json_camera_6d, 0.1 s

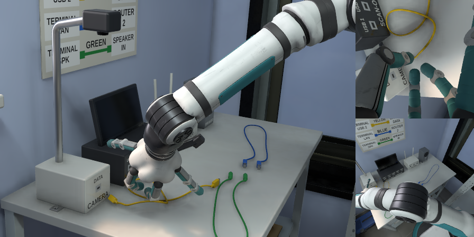R -66 140 1016, -22 55 81, -41 70 -59, 17, tips 0 -16 145, 109 -36 132, 10 14 145, -10 13 146, -112 -36 129. Camera 1376, 5 -95 -30
{"arm": {"position": [-0.066, 0.140, 1.016], "rotation": [0.885, 0.458, -0.077, -0.412, 0.697, -0.587], "gripper": 0.017, "thumb": [0.000, -0.016, 0.145], "index": [0.109, -0.036, 0.132], "middle": [0.010, 0.014, 0.145], "ring": [-0.010, 0.013, 0.146], "little": [-0.112, -0.036, 0.129]}}

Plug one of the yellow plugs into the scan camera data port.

{"arm": {"position": [-0.061, 0.140, 1.020], "rotation": [0.862, 0.402, -0.310, -0.494, 0.529, -0.690], "gripper": 0.019, "thumb": [0.000, -0.018, 0.146], "index": [0.113, -0.036, 0.129], "middle": [0.010, 0.014, 0.146], "ring": [-0.011, 0.015, 0.147], "little": [-0.112, -0.037, 0.129]}}
